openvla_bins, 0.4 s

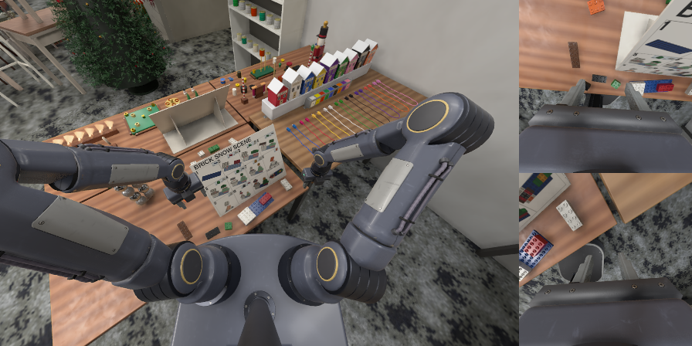R 237 55 798, 0 53 85, 99 -12 7, 46. L -249 101 657, 1 52 85, 81 -51 30, 74. Base. Head 0 58. Camera 835, 0 -53 -85

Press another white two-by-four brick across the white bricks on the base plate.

105 118 143 127 117 110 107 65 91 144 128 133 137 172 128 128 128 128 128
